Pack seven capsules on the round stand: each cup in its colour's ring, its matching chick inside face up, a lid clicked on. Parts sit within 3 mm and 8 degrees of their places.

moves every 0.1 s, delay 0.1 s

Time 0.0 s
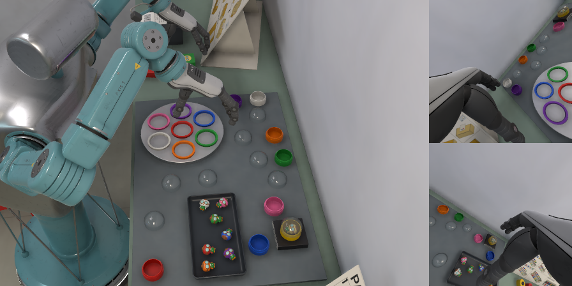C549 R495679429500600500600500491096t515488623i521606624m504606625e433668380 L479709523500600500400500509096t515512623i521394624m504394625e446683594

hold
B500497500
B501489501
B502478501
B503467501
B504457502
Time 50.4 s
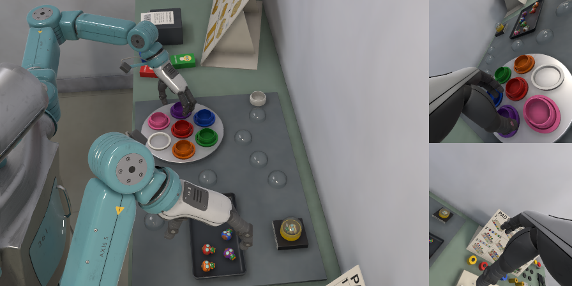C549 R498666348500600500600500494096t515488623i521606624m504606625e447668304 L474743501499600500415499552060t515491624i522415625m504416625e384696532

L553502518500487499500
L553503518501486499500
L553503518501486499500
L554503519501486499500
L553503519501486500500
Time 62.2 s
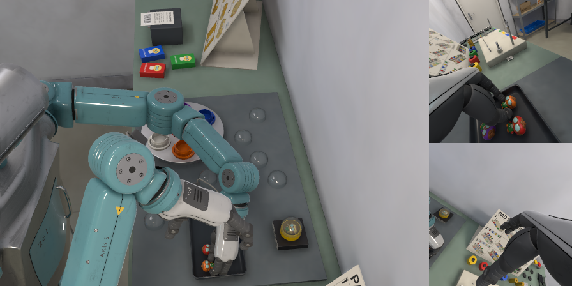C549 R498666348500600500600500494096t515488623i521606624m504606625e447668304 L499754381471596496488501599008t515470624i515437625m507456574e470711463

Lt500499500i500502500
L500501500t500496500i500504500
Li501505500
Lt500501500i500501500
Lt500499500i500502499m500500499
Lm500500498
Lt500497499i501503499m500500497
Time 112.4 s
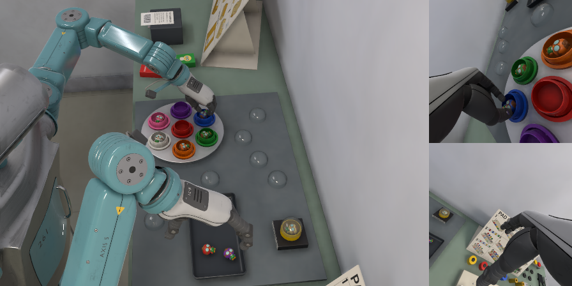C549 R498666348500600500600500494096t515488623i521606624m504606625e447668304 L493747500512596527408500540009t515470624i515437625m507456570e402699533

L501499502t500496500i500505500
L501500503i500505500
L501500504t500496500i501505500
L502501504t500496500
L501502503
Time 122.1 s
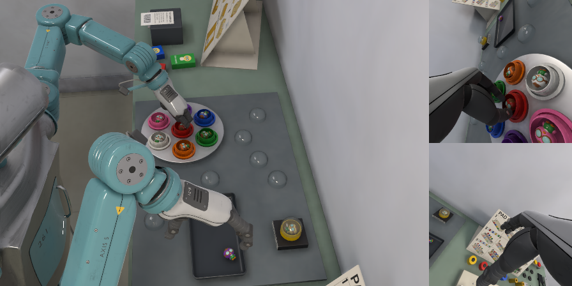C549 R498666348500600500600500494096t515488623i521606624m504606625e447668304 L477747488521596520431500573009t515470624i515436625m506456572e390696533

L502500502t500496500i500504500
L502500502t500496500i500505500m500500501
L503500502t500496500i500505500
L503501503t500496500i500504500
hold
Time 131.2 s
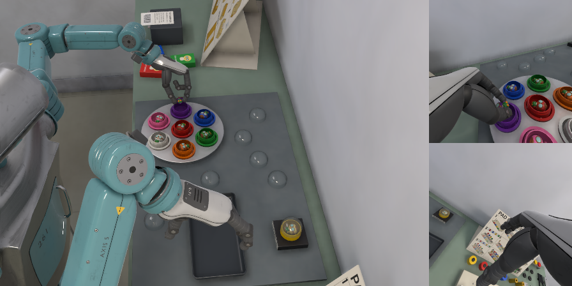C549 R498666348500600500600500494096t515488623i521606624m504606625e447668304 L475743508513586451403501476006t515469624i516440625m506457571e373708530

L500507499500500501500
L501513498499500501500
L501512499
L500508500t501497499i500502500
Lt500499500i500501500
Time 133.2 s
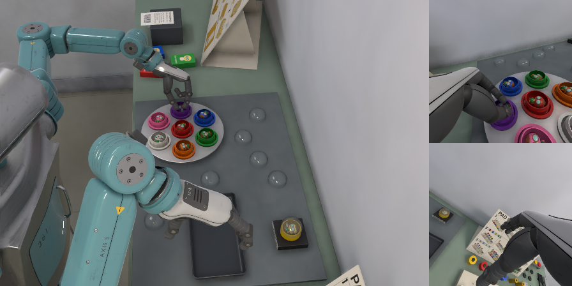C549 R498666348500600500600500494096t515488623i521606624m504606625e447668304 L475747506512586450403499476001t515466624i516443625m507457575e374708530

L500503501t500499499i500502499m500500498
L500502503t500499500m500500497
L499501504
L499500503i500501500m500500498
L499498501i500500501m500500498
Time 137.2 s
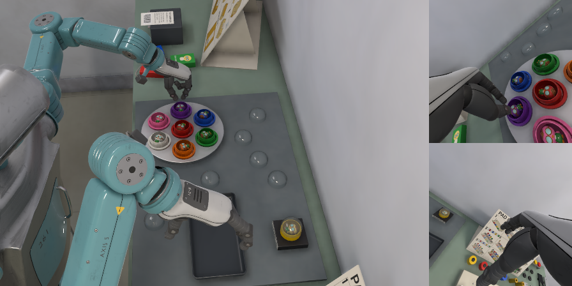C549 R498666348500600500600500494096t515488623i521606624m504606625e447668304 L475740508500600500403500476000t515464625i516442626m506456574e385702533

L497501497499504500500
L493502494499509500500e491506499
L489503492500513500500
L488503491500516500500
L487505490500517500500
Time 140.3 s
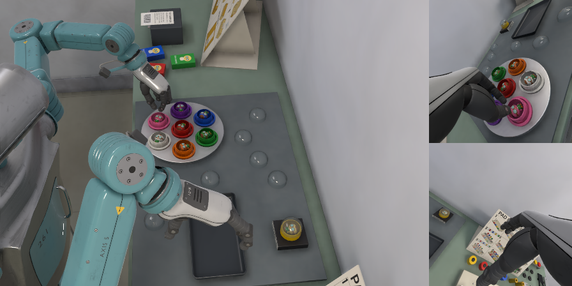C549 R498666348500600500600500494096t515488623i521606624m504606625e447668304 L459740497500600500408500540000t515464624i516443625m506456574e371705529

L509503495i500500501
L518506490i500501500
L527508485i500500501e531497509
L531509483e538497508
L529507484
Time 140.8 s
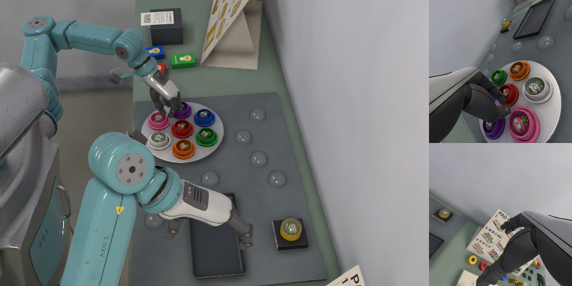C549 R498666348500600500600500494096t515488623i521606624m504606625e447668304 L468743492499600500408500540000t515464624i516442626m506456574e379704532

L523507487i500500499
L513507492500500499500
L504509497
L500507500
L500505501
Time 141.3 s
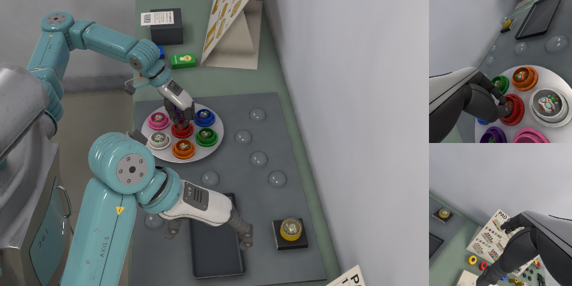C549 R498666348500600500600500494096t515488623i521606624m504606625e447668304 L476747488500600500408500540000t515464624i516443625m506456574e391702533

hold
L501501500t500498500i500501500m500500498
Lm500500497
L501501501
L501500501i500501500m500500498
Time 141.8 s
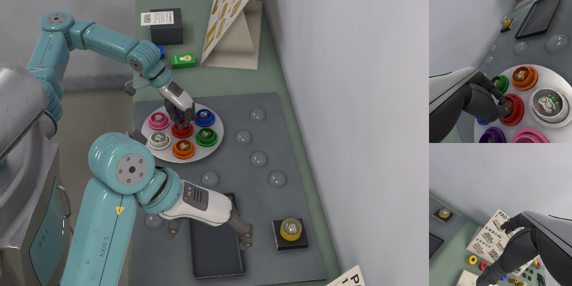C549 R498666348500600500600500494096t515488623i521606624m504606625e447668304 L476748488500600500408500540000t515463624i516443625m506456572e392702533

L500498500
L500494500
L500490500t500498500i500501500m500500499
L500485500t500501500i500499500m500500502
L500483500
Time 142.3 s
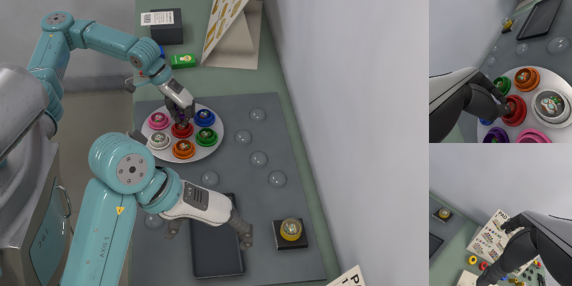C549 R498666348500600500600500494096t515488623i521606624m504606625e447668304 L476745488500600500408500540000t515462624i516444625m507456571e392702533

L500488500
Lm500500502
hold
hold
L501501495500504500500
L502502491500509500500
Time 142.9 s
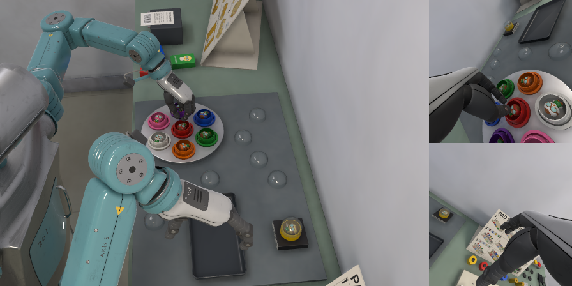C549 R498666348500600500600500494096t515488623i521606624m504606625e447668304 L476741488500600500408500540000t515463624i516443625m507456574e392701533

L502503487500514500500
L502503485500516500500
L503504484500516500500
L503504484500516500500
L503504484500517500500
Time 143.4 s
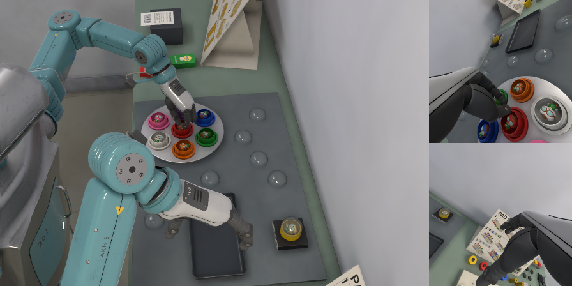C549 R498666348500600500600500494096t515488623i521606624m504606625e447668304 L477742481500600500420500561000t515463624i516443625m507456574e398700533

L502504483500517500500
L502505483500517500500
L502505484500516500500
L503504486500514500500
L502503489500511500500
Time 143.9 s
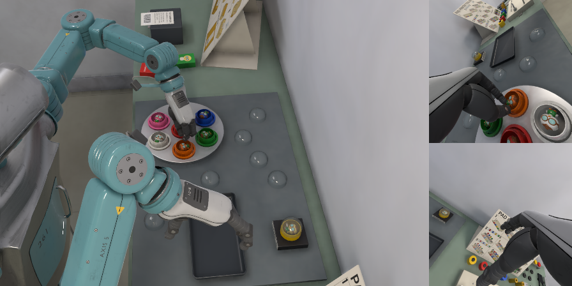C549 R498666348500600500600500494096t515488623i521606624m504606625e447668304 L479744472500600500443500582000t515463624i516443625m507456574e407699532

L501506494500507500500
L500509498
L500508500
L500504500
hold
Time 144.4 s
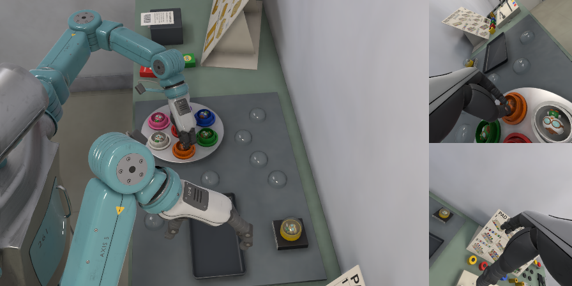C549 R498666348500600500600500494096t515488623i521606624m504606625e447668304 L479748469500600500452500588000t515463624i516443625m507456574e411700532

L499501500i500499501
L498501499
Lt500501501
L499500500i499499500
L500498500
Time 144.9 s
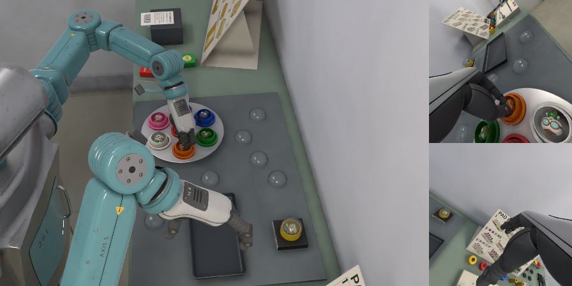C549 R498666348500600500600500494096t515488623i521606624m504606625e447668304 L479748469500600500452500588000t515463624i516443626m507456574e411700532

L500494500
L500489500
L500484500
L500483500
L500488500i500501500
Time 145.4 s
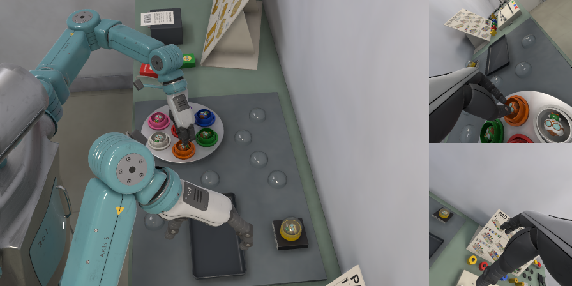C549 R498666348500600500600500494096t515488623i521606624m504606625e447668304 L479742469500600500452500588000t515464625i516442626m507456574e411699532

hold
hold
hold
L509503506t500499499
L517506513
L524508519
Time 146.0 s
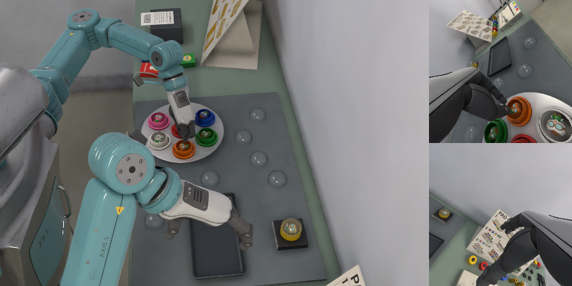C549 R498666348500600500600500494096t515488623i521606624m504606625e447668304 L480741470500600500452500588000t515464625i516443626m507456574e412699531

L527508522
L526507520
L520508516
L512509509
L504509503
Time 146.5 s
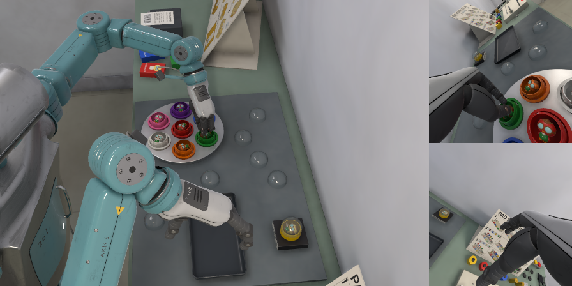C549 R498666348500600500600500494096t515488623i521606624m504606625e447668304 L492745480500600500452500588000t515463624i516443626m507456574e418699530

L500508500
Le499496501
L501502500
L501502499i500499500
L501502499
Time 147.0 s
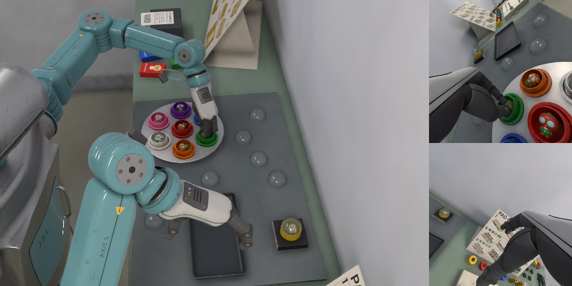C549 R498666348500600500600500494096t515488623i521606624m504606625e447668304 L494747480500600500452500588000t515464624i516443626m507456574e419698529

hold
L501500500
L500498500
L500494500t501501501i500499500
L500489500
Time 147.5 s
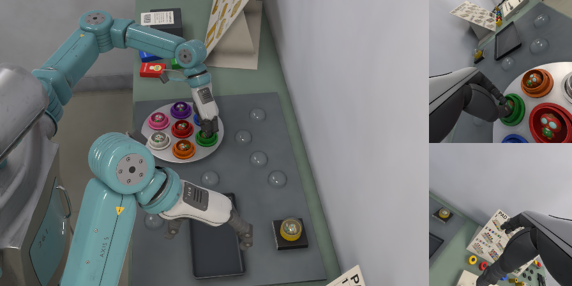C549 R498666348500600500600500494096t515488623i521606624m504606625e447668304 L494747480500600500452500588000t515464624i516443625m507456574e419698529

L500484500t500500501
L500483500t500499500
L500489500
hold
hold
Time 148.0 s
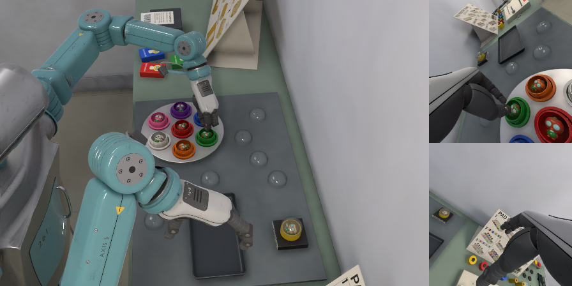C549 R498666348500600500600500494096t515488623i521606624m504606625e447668304 L494741480500600500452500588000t516464625i516442625m507456574e419697529

hold
L500501508500496500500
L499502516500491500500
L498504524500487500500
L497506528500485500500
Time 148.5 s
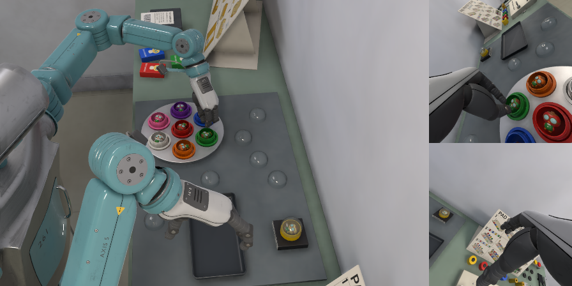C549 R498666348500600500600500494096t515488623i521606624m504606625e447668304 L494741485500600500445500583000t516463625i516442625m507456574e417698530

L498507529500484500500
L498506528500484500500
L498505525500486500500
L498506521500489500500
L499508512500494500500
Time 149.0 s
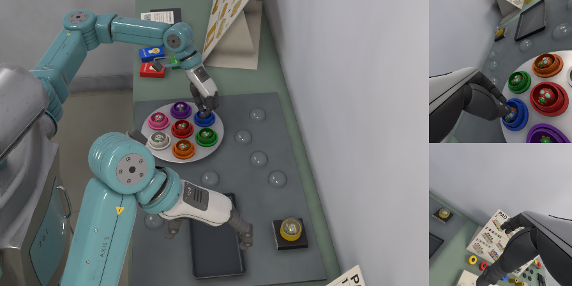C549 R498666348500600500600500494096t515488623i521606624m504606625e447668304 L493744499500600500424500565000t516463625i516442625m507456574e408699532

L500510504
L500508500
L500504499
hold
L500501499
L500501498
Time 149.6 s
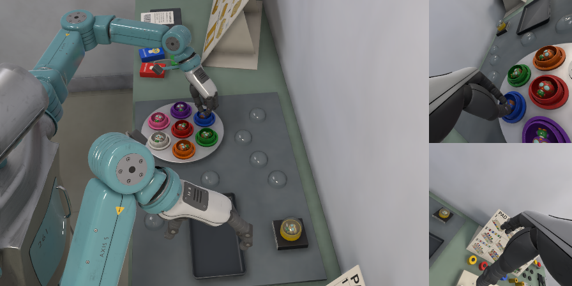C549 R498666348500600500600500494096t515488623i521606624m504606625e447668304 L493748501500600500422500563000t515464625i516442625m507456574e406700533

L500501497t499501499
L500501497i499500500
hold
L500500500
L500497500t500498500i500502500m500500499
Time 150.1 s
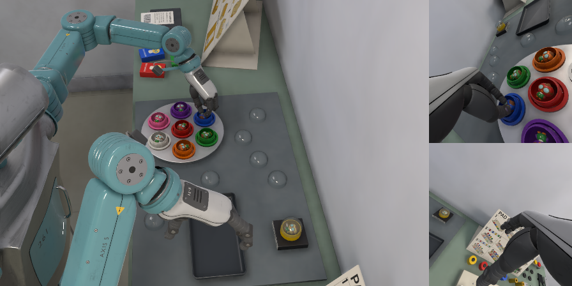C549 R498666348500600500600500494096t515488623i521606624m504606625e447668304 L493748500500600500422500563000t515464624i516443625m507456574e406700532

L500493500m500500498
L500489500m500500497
L500485500t500501500i500499500m500500501
L500483500
L500488500
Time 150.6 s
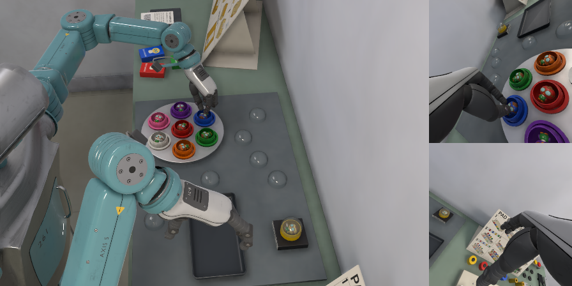C549 R498666348500600500600500494096t515488623i521606624m504606625e447668304 L492743500500600500422500563000t515463624i516444625m507456572e406700532

L500496500
hold
hold
Lt500501501i500497501m500500501
Lt500510502i500494501m499500508
Lt500525503i501473503m498489532
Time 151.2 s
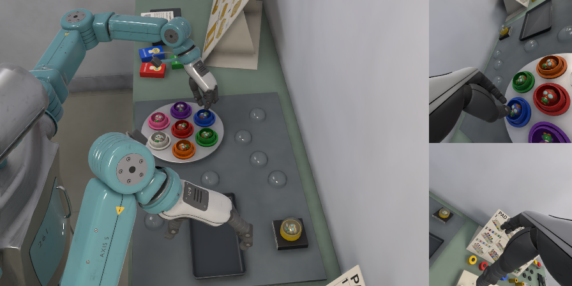C549 R498666348500600500600500494096t515488623i521606624m504606625e447668304 L492740500500600500422500563001t515465625i516441626m507456575e406699532

Lt501534501i503466501m498459547
Lt501537497i504464498m498445540
Li504479497m500456518
Lt500514497i503486497
Lt500506498m500487499
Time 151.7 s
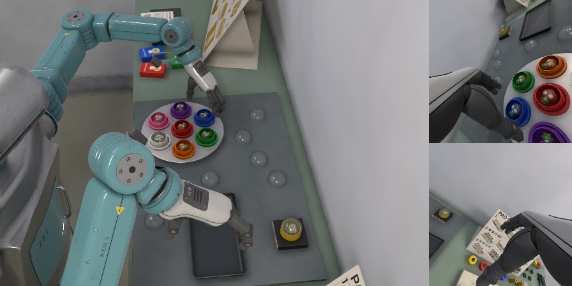C549 R498666348500600500600500494096t515488623i521606624m504606625e447668304 L492740500500600500422500563092t515508624i520399626m504404626e406699532

hold
hold
hold
L508501501500499500500t500490502i500509502m500504500
L518503502500498500500t500484502i500514502m500510500
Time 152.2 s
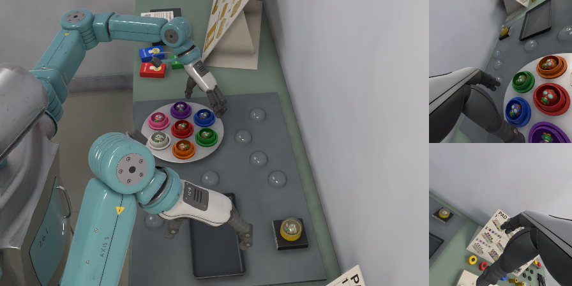C549 R498666348500600500600500494096t515488623i521606624m504606625e447668304 L493740500500600500422500563096t515512623i521394624m504394625e406699532

L533505503500497500500t500483501i500515501m500511500
L544507505500496499500t500488500i500510500m500511500
L549507506500495499500t499496500i500508500m500512500e541495487
L550507506501495500500t499497500i500503500m500505500
L551506506501495499500t500498500i500503500m500505500
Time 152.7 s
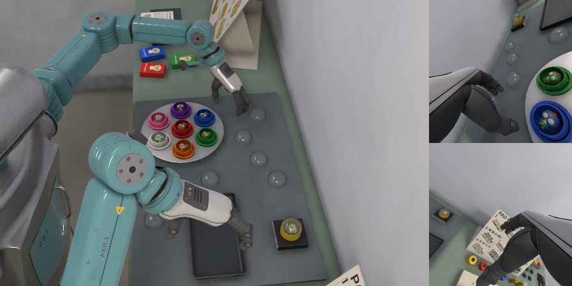C549 R498666348500600500600500494096t515488623i521606624m504606625e447668304 L513743502500600499418500557066t515493625i521414626m504411626e422698528

L548508505501495499500t500496500i500499500m500499500
L537507505501496499500m500500499
L525505503500497499500t500499500m500501500
L513502502t500499500i500501500m500502500
Lt500501500i500500499
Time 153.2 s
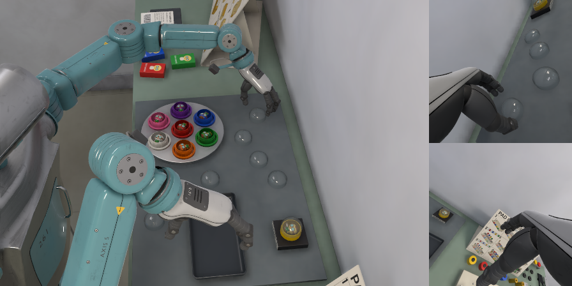C549 R498666348500600500600500494096t515488623i521606624m504606625e447668304 L532747504500600500414501552062t515490625i521413626m504413625e441698518

Lt500499500i500499500
Lt500501500i500501500m500501500
L500501500
L500508501501500501500m500501500
L499516501t500501500
L499518500
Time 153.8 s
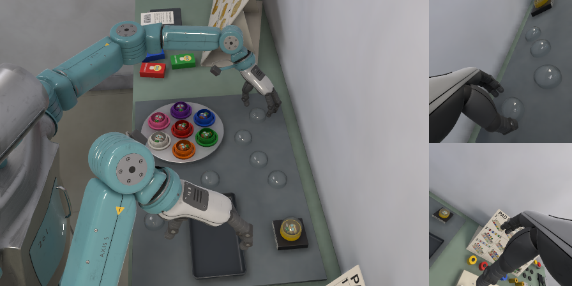C549 R498666348500600500600500494096t515488623i521606624m504606625e447668304 L533749504500600501414500552061t515490625i521415626m504415625e442699517

L499515500t500498500i500502500m500503500
L500509500t500492500i500507500m500508500
L500505500t500489500i500511500m500511500
Lt500499500i500501500m500501500
Lt500495499i500502499m500501499
